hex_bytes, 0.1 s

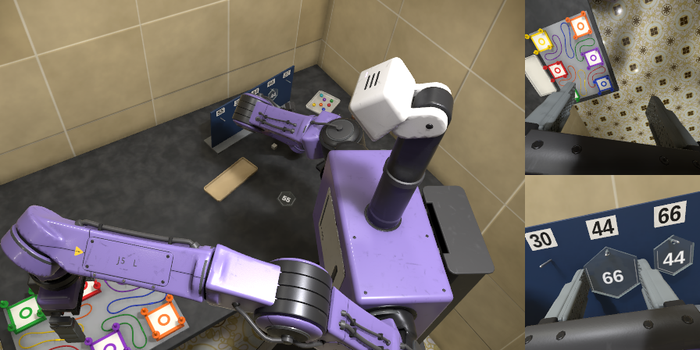R 56 1162 1214, -68 6 74, 74 0 68, 65. L -255 765 317, 0 100 0, 6 0 -100, 94. Base. Camera 2049, 5 78 62, 100 -6 0

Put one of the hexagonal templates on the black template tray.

8047FD7EC80080080069A800800800800800800000800800800
